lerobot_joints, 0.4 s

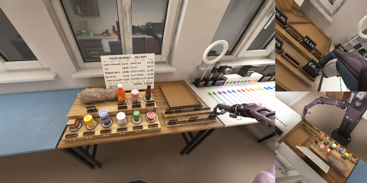R joints 69 78 -100 47 148 -36 -61, 446 -608 78, 6 0 -100, 100 -1 6, 0, tips 13 34 105, 19 47 105, 5 47 105, -8 34 53, -18 33 48. Torso joints 681. Base. Head -8 40. Camera 135 -16 611, 75 -10 -65, -13 -99 0
{"j1.pos": 69.0, "j2.pos": 77.7, "j3.pos": -100.3, "j4.pos": 46.7, "j5.pos": 148.0, "j6.pos": -36.0, "j7.pos": -60.8, "grip.pos": 0, "thumb_x.pos": 12.8, "thumb_y.pos": 34.2, "thumb_z.pos": 104.5, "index_x.pos": 19.5, "index_y.pos": 47.4, "index_z.pos": 105.4, "middle_x.pos": 5.4, "middle_y.pos": 46.9, "middle_z.pos": 105.3, "ring_x.pos": -8.0, "ring_y.pos": 34.1, "ring_z.pos": 53.0, "little_x.pos": -17.9, "little_y.pos": 32.7, "little_z.pos": 48.3, "t1.pos": 681.0, "forward.pos": 0.0, "left.pos": 0.0, "turn_left.pos": 0.0, "pan.pos": -7.5, "tilt.pos": 40.5}

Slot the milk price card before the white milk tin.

{"j1.pos": 83.1, "j2.pos": 90.0, "j3.pos": -103.0, "j4.pos": 81.4, "j5.pos": 105.0, "j6.pos": -30.3, "j7.pos": -16.7, "grip.pos": 0, "thumb_x.pos": 14.8, "thumb_y.pos": 49.3, "thumb_z.pos": 98.0, "index_x.pos": 18.3, "index_y.pos": 40.0, "index_z.pos": 102.5, "middle_x.pos": 4.9, "middle_y.pos": 39.0, "middle_z.pos": 101.2, "ring_x.pos": -8.0, "ring_y.pos": 34.1, "ring_z.pos": 51.0, "little_x.pos": -17.4, "little_y.pos": 32.7, "little_z.pos": 45.9, "t1.pos": 681.0, "forward.pos": 0.1, "left.pos": 0.0, "turn_left.pos": 0.0, "pan.pos": -7.5, "tilt.pos": 40.5}
